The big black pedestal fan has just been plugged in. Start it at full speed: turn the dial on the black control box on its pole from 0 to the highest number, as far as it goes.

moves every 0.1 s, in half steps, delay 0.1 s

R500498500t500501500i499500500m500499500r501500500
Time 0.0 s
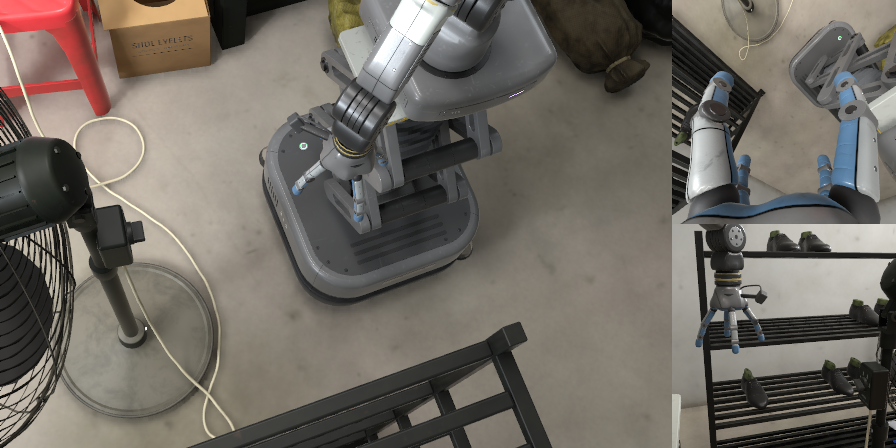C570 R542821377500600501593500536126t500427623i572500623m500572623r428500623e570716416

R496502500496504502500t500512500i488500500m500488500r512500500
R488508501492510504500
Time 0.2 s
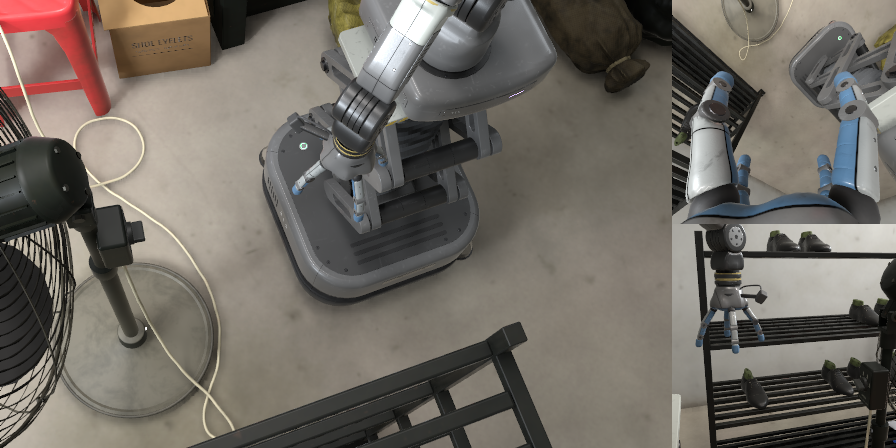C570 R541821377500600500593500536126t500429623i571500623m500571623r429500623e570716416

R478516501486518505500t500510499i490500499m500490499r510500499
R466524498482526507500t500507499i490500499m500490499r510500499
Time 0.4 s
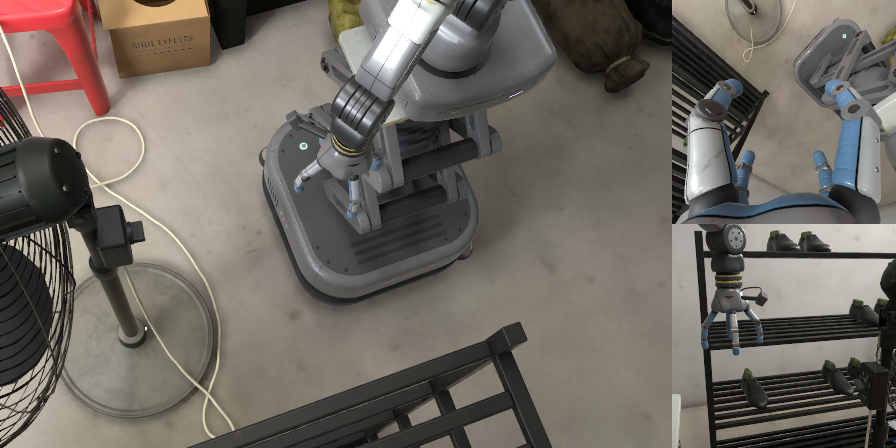C570 R540822377498600496595503531109t500438624i561500624m500561624r439500624e570716416

R458532496477534511500t500506500i489500500m500489500r511500500
R452538491475538515500t500505500i488500500m500488500r512500500
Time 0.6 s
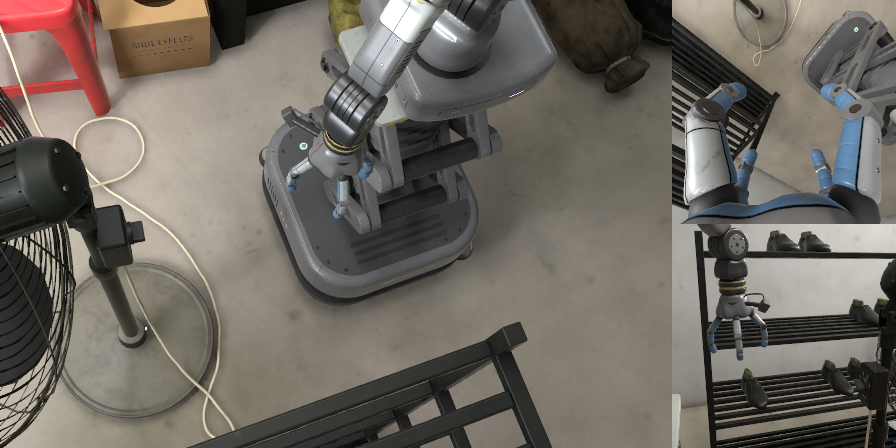C570 R537824376496600491597506524103t500441623i558500623m500558623r442500623e568716416

R450540491475538519500t500506500i488500500m500488500r512500500
R450538491475536519500t500507500i495500500m500495500r505500500
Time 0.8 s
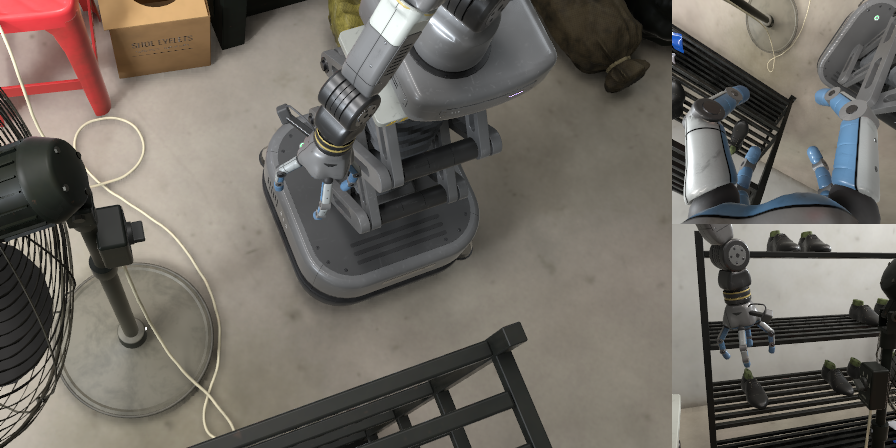C570 R530830375487597482599514505090t500446623i549500623m500549623r451500623e565718415

R448536493477536521500t500508500i495500500m500495500r505500500
R446538493479534523500t500508500i497500500m500497500r503500500
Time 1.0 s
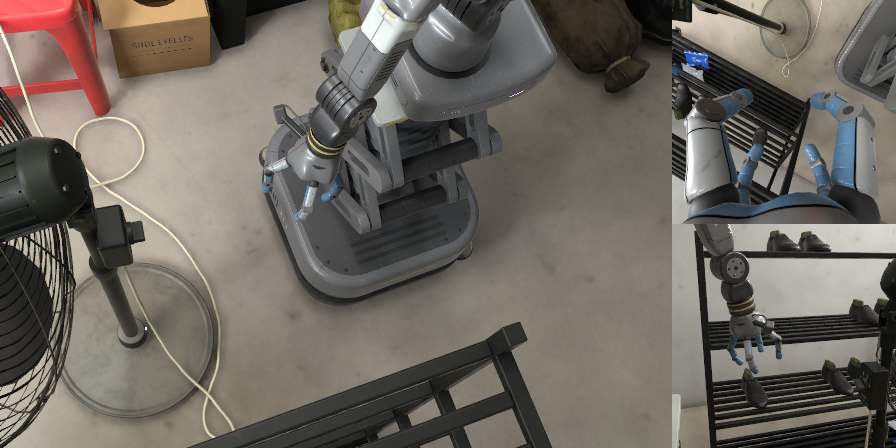C570 R525834374478594475597521491081t500450623i545500623m500545623r455500623e562720412

R446538491479530525500t500499500i496500500m500496500r504500500
R446536491480528527500t500506500i485500498m500485498r515500498
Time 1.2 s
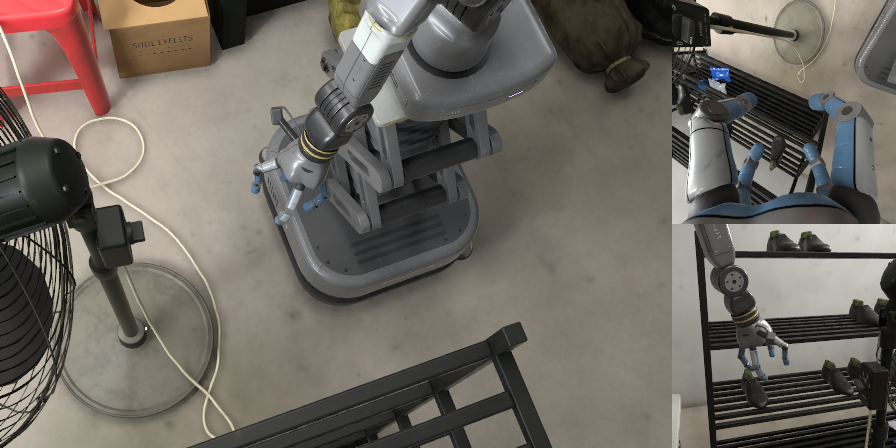C570 R519838373466590472593528477075t500455623i543500623m500543623r457500623e558723409

R447534489480526529500t500504500i495500500m500495500r505500500
R445532489482526531500t500513498i487500497m500487497r513500497
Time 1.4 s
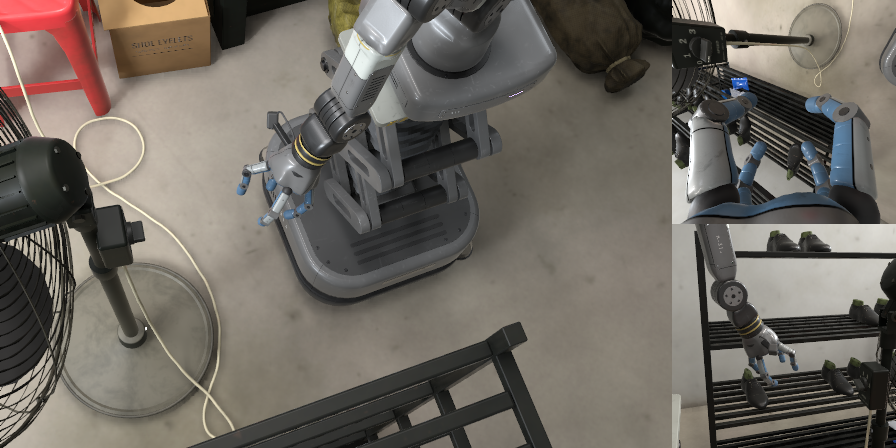C570 R513842372455584470587534466067t500456623i536500623m500536623r464500623e554728405

R445530487482524533500t500501500i507500501m500507501r493500501
R445530487482522535500
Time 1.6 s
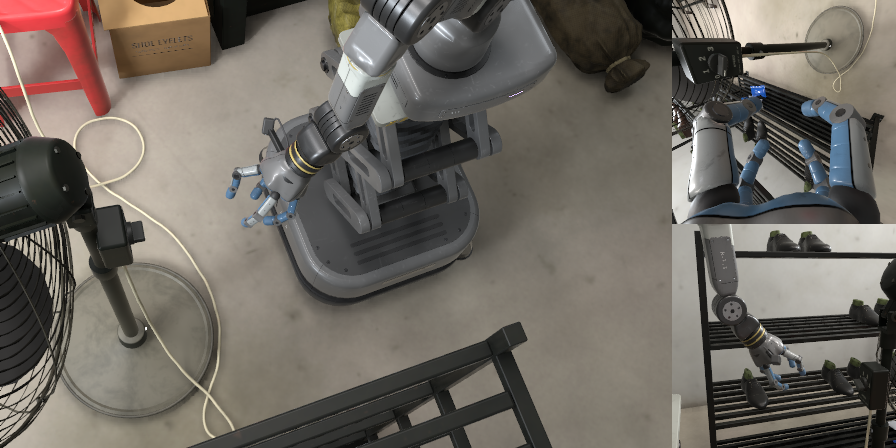C570 R506845370443576470579541455056t500462622i532500622m500532622r468500622e551734401

R445528487480520539500
R443526487478520541500
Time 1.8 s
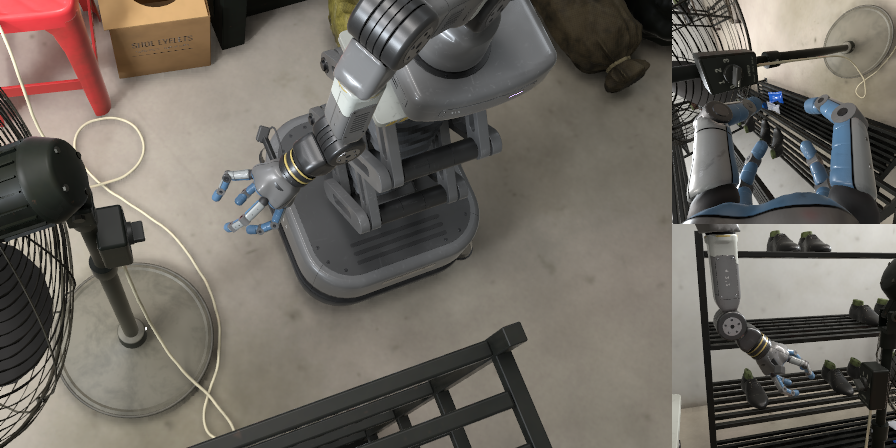C570 R500848369431566470569548446066t500459623i539500623m500539623r461500623e548741396

R441522485477518545500
R441520485475518549500
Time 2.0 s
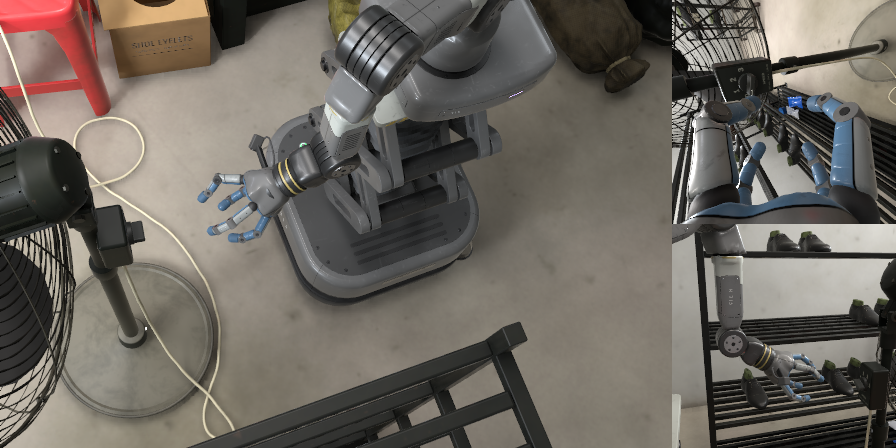C570 R493851368420552470558553438069t500459623i541500623m500541623r459500623e545751391

R445518485473518551500
R449512487471516550500
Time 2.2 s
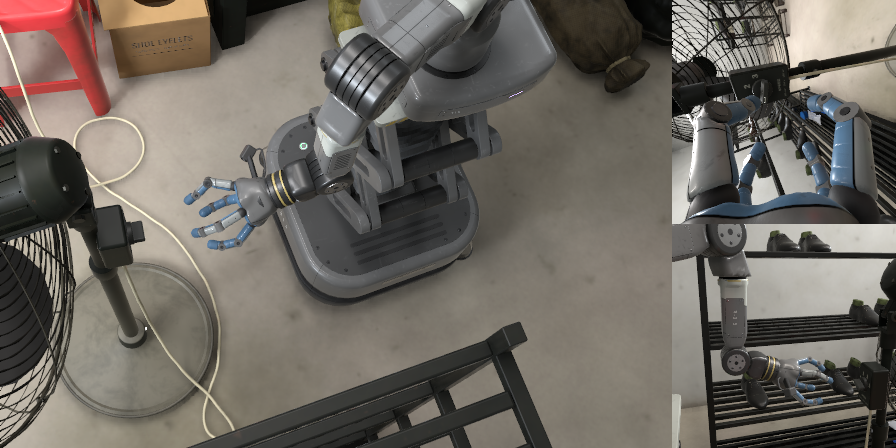C570 R486853366410534472543556429069t500459623i541500623m500541623r458500623e543762388

R459508490473512545500
R470504492476508535500
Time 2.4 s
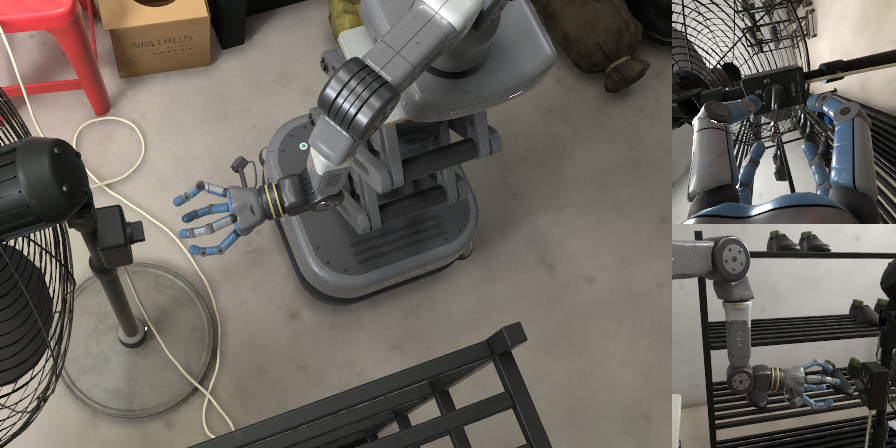C570 R482853365405519474532556423069t500459623i542500623m500542623r458500623e542775386

R484500495485506521500
R494498500493502510500
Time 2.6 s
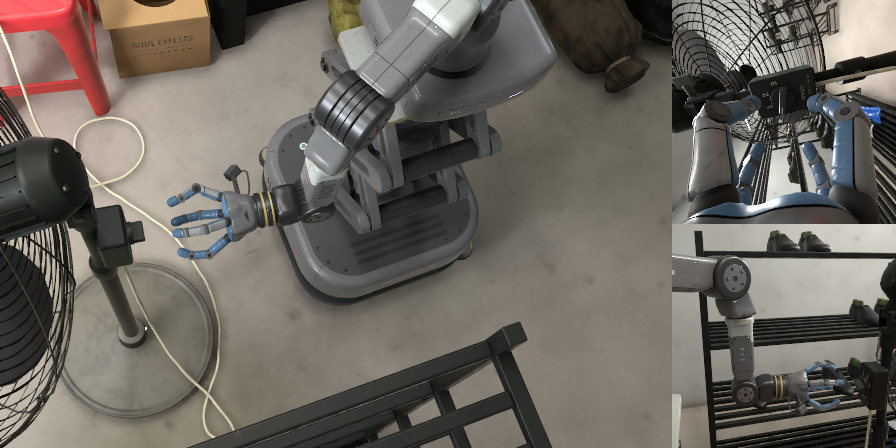C570 R478854364403502477521551417069t500459623i542500623m500542623r458500623e541784386

R500498500
hold
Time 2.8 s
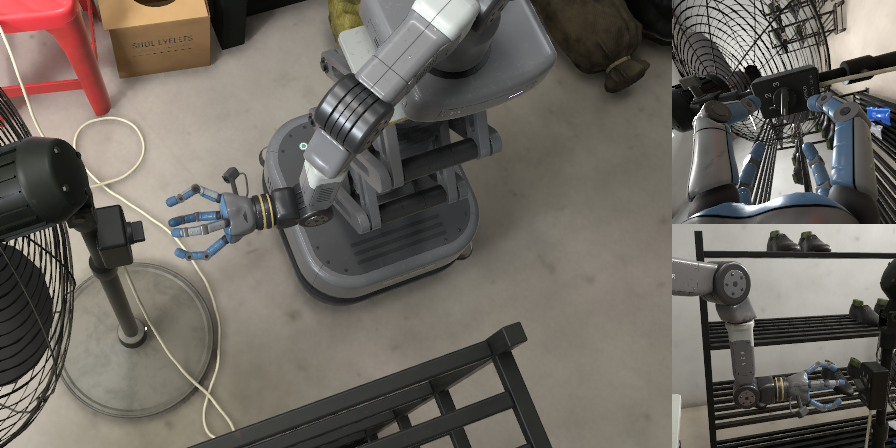C570 R478853364403500478519551416069t500459623i542500623m500542623r458500623e542787386

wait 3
R500496502
hold
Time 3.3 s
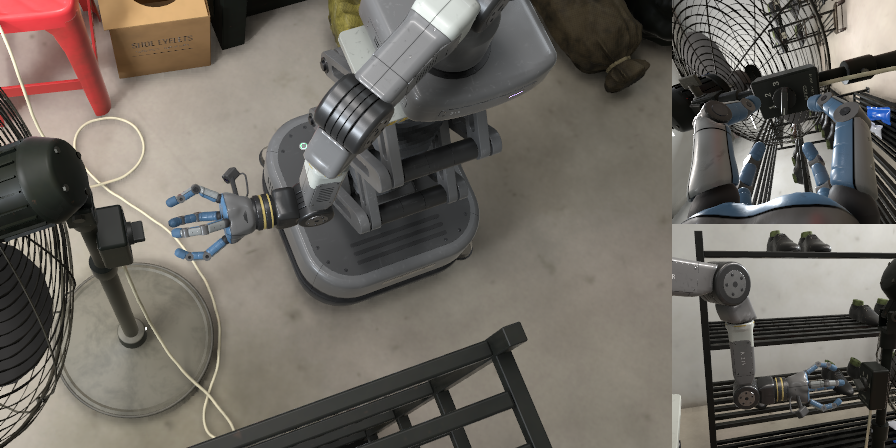C570 R478853364403500478519551416069t500459623i542500623m500542623r458500623e542787386

hold
Rt500501500i499500500m500499500r501500500
R494498502t500505500i495500500m500495500r505500500
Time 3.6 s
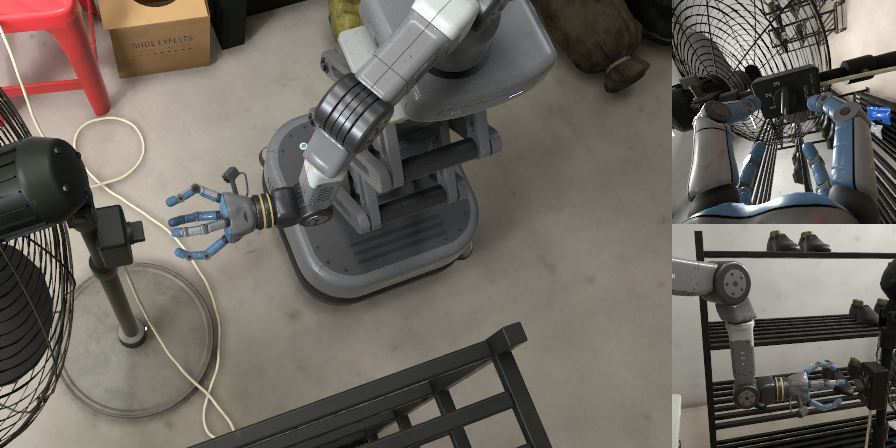C570 R478853364403500478519551416069t500459623i542500623m500542623r458500623e542787386

R486500501
R476500499t500505500i495500500m500495500r505500500
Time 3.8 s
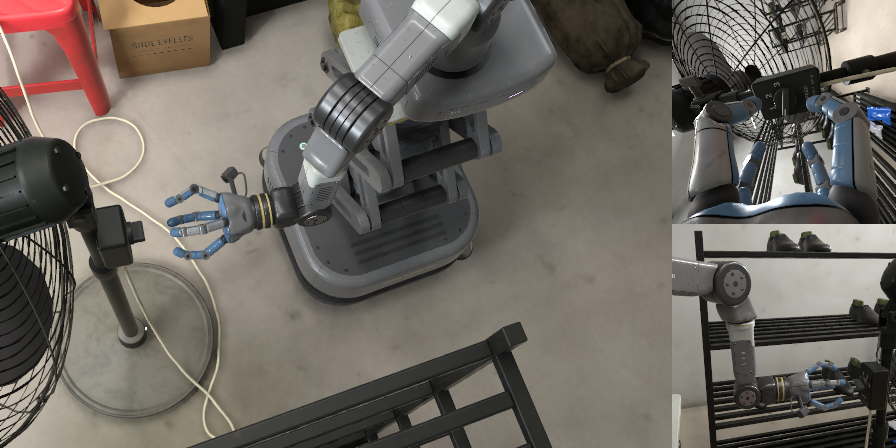C570 R477853364403500478519551416065t500461623i539500623m500539623r461500623e541787387

R468500498t500505500i495500500m500495500r505500500
R466500498498500498500t500505500i494500500m500494500r506500500
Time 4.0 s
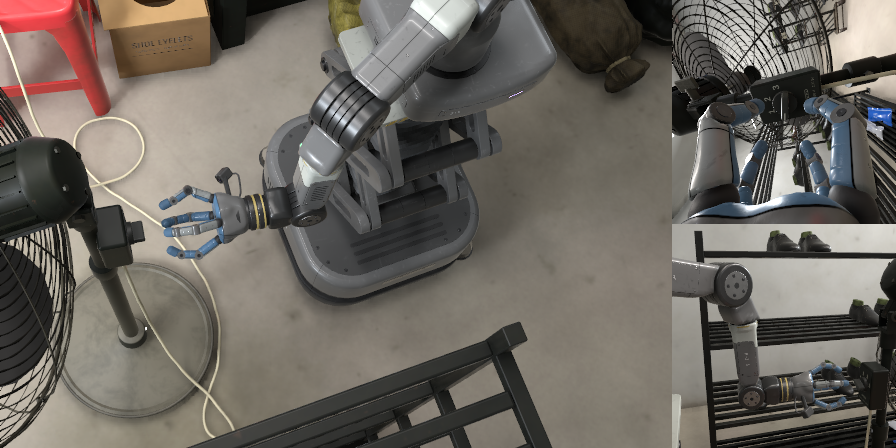C570 R474854364403500478519551416059t500464623i537500623m500537623r463500623e540787387

R468498498t500505500i494500500m500494500r506500500
R472498496t500505500i494500500m500494500r506500500
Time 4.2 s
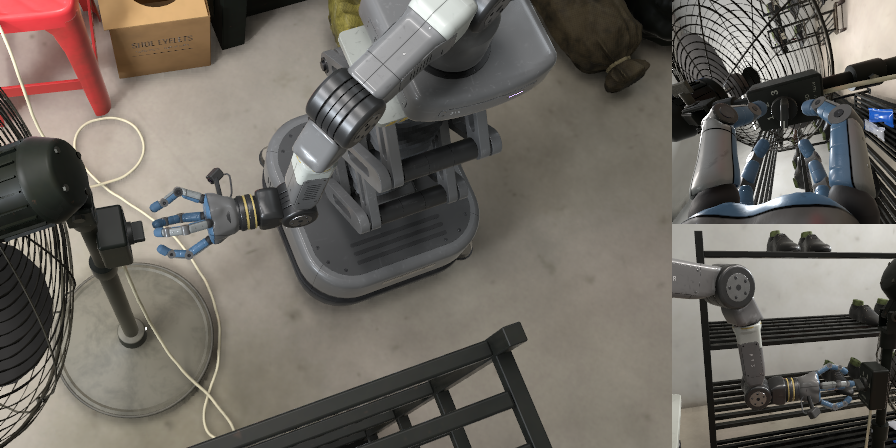C570 R470854363403500478519550416052t500467623i533500623m500533623r467500623e539788389

R476498497t500505500i494500500m500494500r506500500
R482498497t500505500i494500500m500494500r506500500
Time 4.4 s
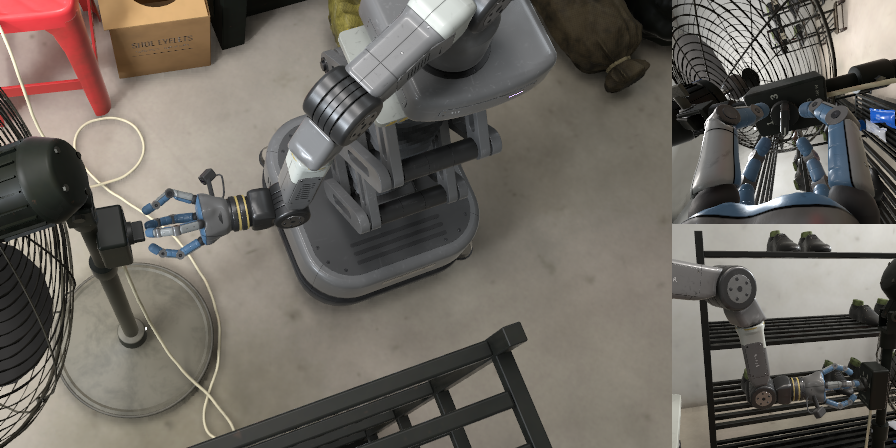C570 R467854363403500478519550416046t500470623i530500623m500530623r470500624e538789390

R486498497t500505500i494500500m500494500r506500500
R490498497t500505500i494500500m500494500r506500500
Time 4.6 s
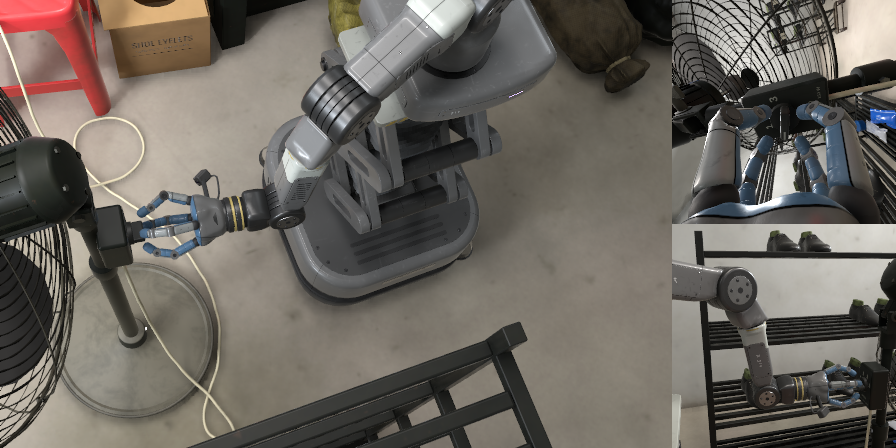C570 R465854363403500478519550416039t500474623i527500624m500527624r473500624e537789391

R494498500t500505500i494500500m500494500r506500500
Rt500505500i494500500m500494500r506500500
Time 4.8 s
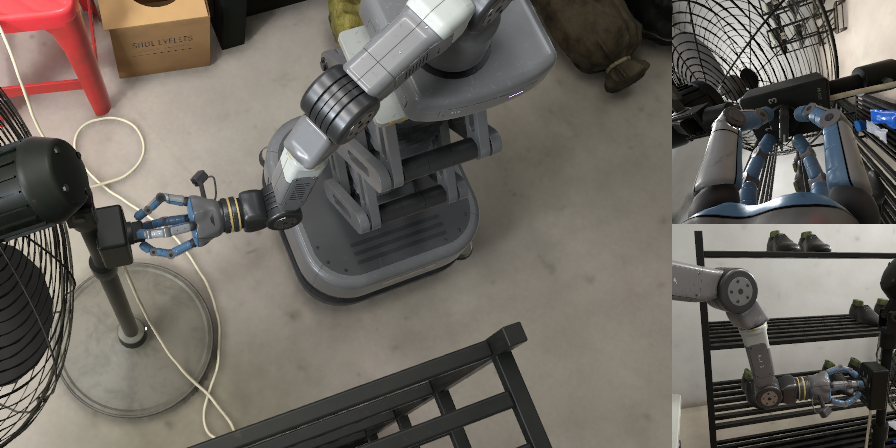C570 R464854362403500478520550416033t500477623i523500624m500523624r477500624e537790391

R498498500t500505500i494500500m500494500r506500500
R498498500t500505500i494500500m500494500r506500500
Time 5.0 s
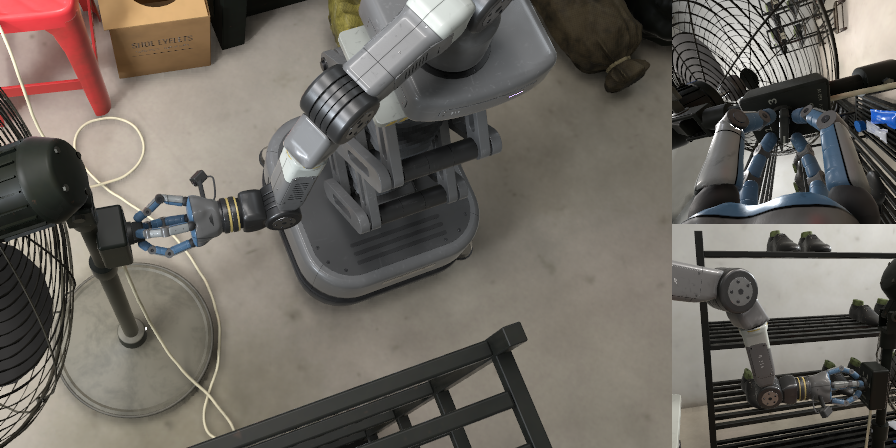C570 R464854362403500478520550416027t500480623i520500624m500520624r480500624e537790391

Rt500505500i494500500m500494500r506500500
R500498502t500505500i494500499m500494499r506500499
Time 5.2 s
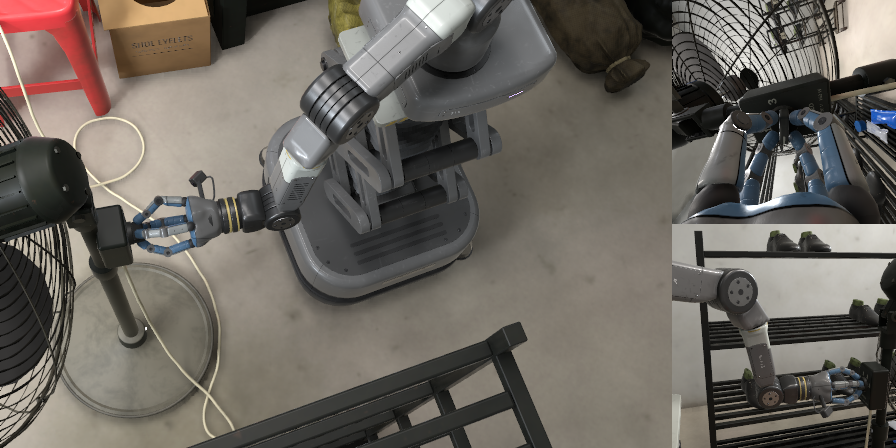C570 R464854362403500478520550416020t500483623i517500624m500517624r483500624e537790391

Rt500505500i493500499m500493499r507500499
Rt500501499i496500498m500496498r503500498
Rt500507496i488500494m500488494r512500494
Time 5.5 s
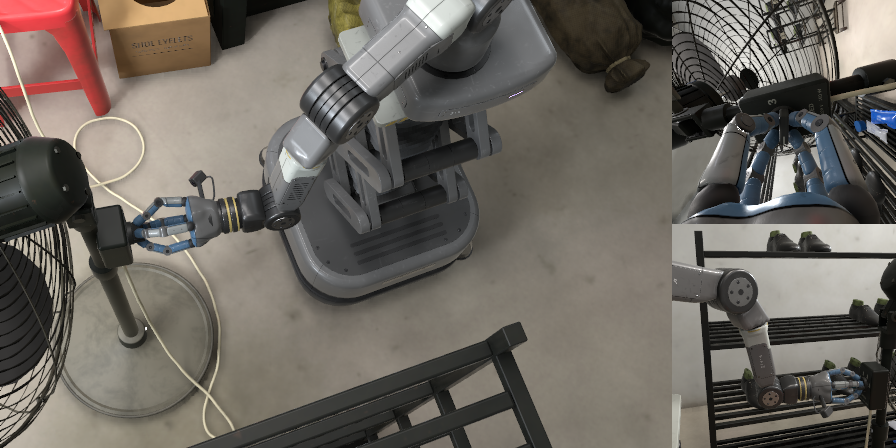C570 R464854362403500478520550416015t500486624i514500624m500514624r486500624e537790391

Rt500513492i479500487m500479487r521500487
Rt500516490i475500483m500475483r525500483
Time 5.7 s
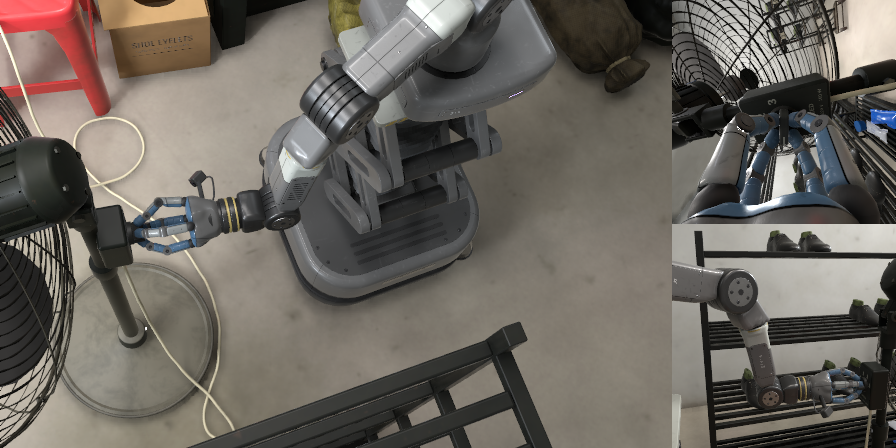C570 R463854362403500478520550416014t500486623i513500623m500513623r487500623e537790391

Ri476500484m500476484r524500484
Ri477500485m500477485
R502496502488500499500t500514492
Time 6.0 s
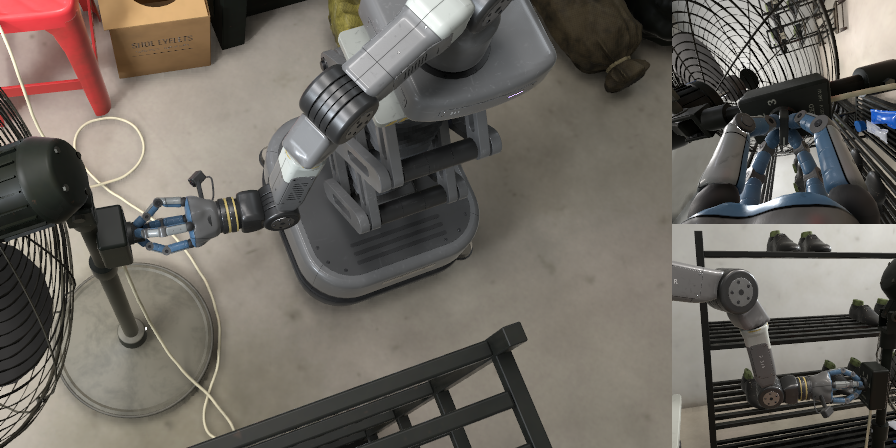C570 R463854362403500478520550416011t500487622i512500623m500512623r487500623e537790391

R502496502470500494500
R502496502447500489500
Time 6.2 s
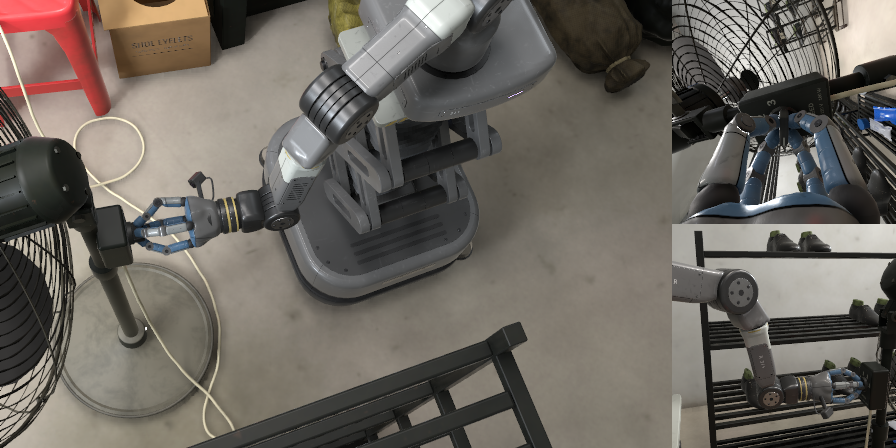C570 R463854362403500477520545413012t500487622i512500623m500513623r488500623e537790391

R502496502425500482500
R502496502411498479500
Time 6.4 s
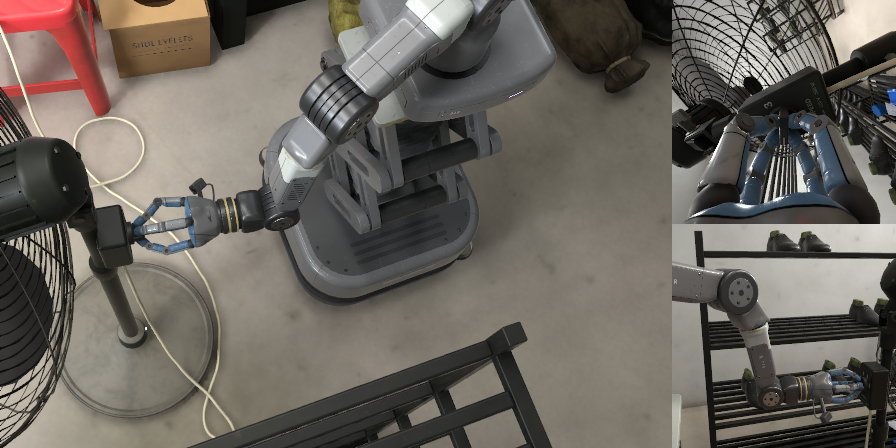C570 R463854362403500478522523405012t500487622i512500623m500512623r488500623e537790391

R502496502407500479500
R502496502405500478500
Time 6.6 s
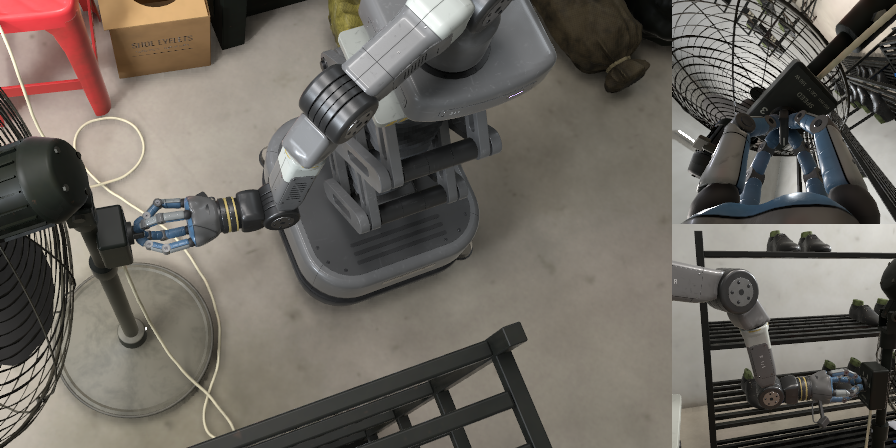C570 R463854362403500477523488403011t500487622i512500623m500512623r488500623e537790392

R502496502405500478500
R502496502407500479500
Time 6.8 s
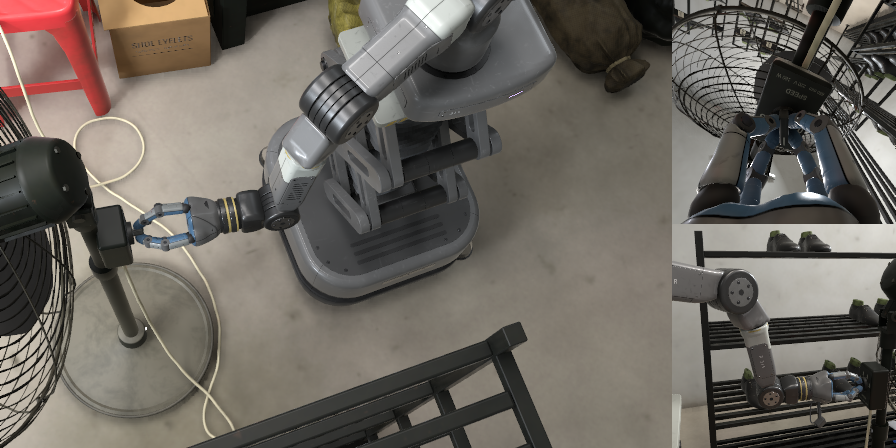C570 R463854362403500477520454413012t500487622i512500623m500512623r488500623e537790392

R502496502407500479500
R502496502405500478500
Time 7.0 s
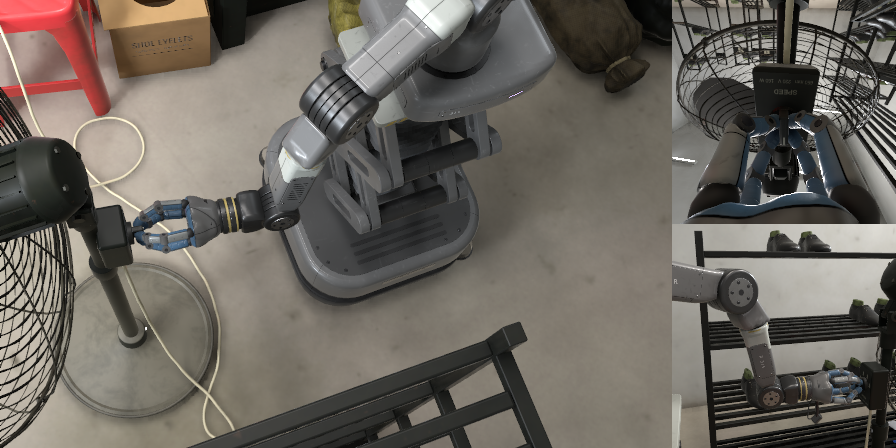C570 R463854362403500478515426434012t500487622i512500623m500512623r488500623e537790391

R502496502405500478500
R502496502407500479500
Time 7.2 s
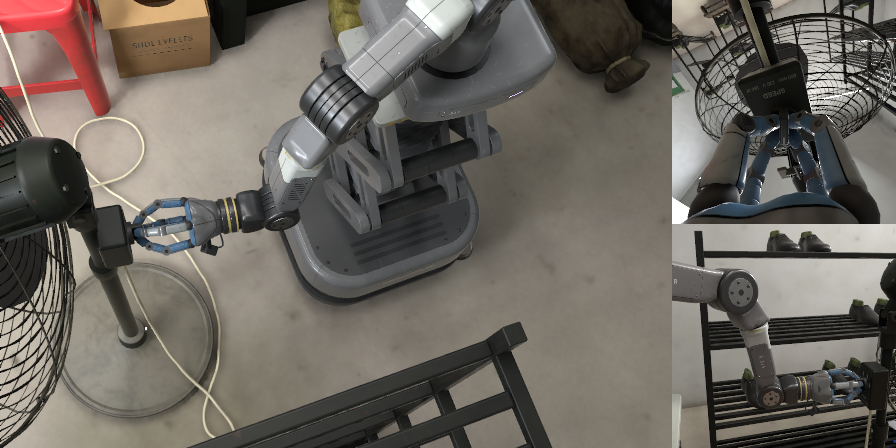C570 R463854362403500478508407464011t500487622i512500623m500512623r488500623e537790391

R502496502407498479500
R502496502411498479500
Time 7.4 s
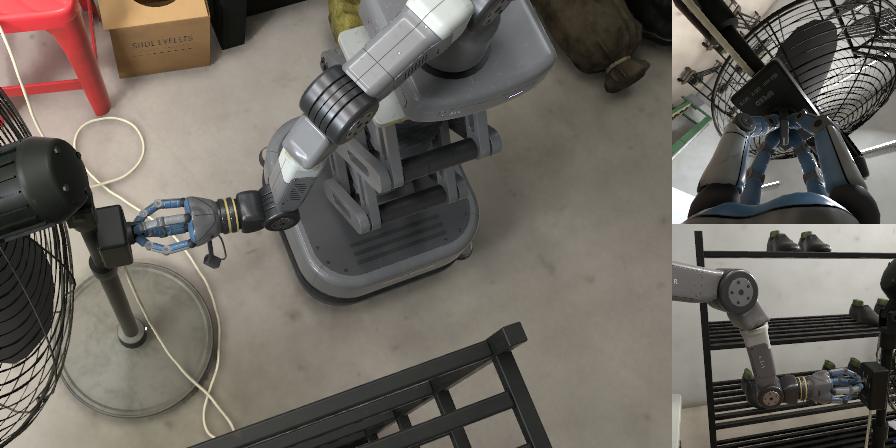C570 R463854362402500478500400497012t500487622i512500623m500512623r488500623e537790391

R502496502423500481500
R502496502439500486500
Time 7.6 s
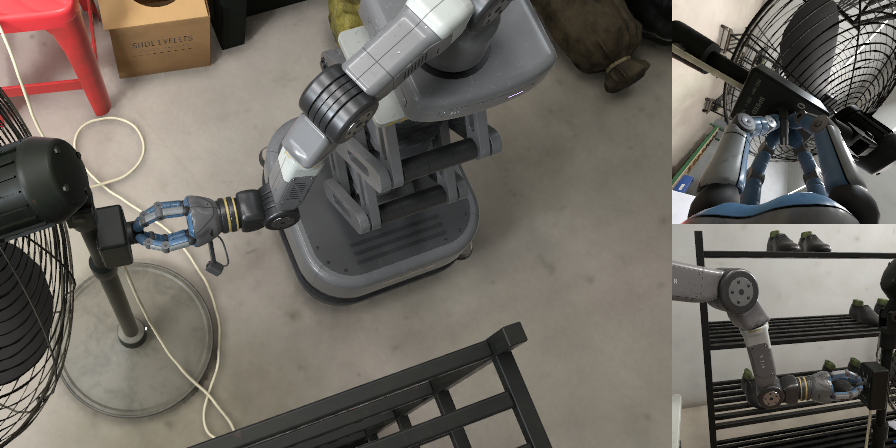C570 R463854362403501477493404528012t500487622i512500623m500512623r488500623e537790392

R502496502456500491500
R502496502474500494500
